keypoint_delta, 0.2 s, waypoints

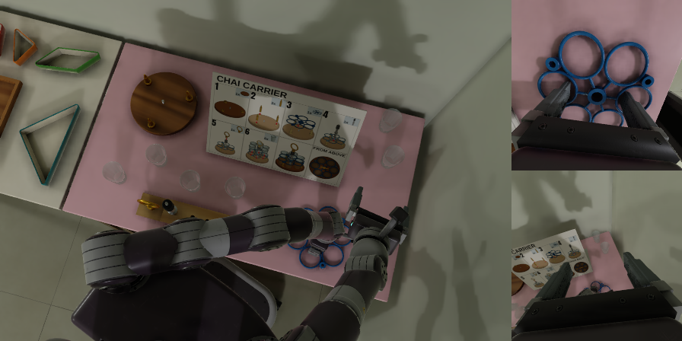R 265 1083 202, 32 64 70, 91 0 -42, 94. L 182 1498 182, 0 100 0, -43 0 -90, 93. Base. Camera 1510, 0 97 25, 100 0 0

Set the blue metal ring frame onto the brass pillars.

R501500499499500500499501502 L500503500508500517492500483 B500501500
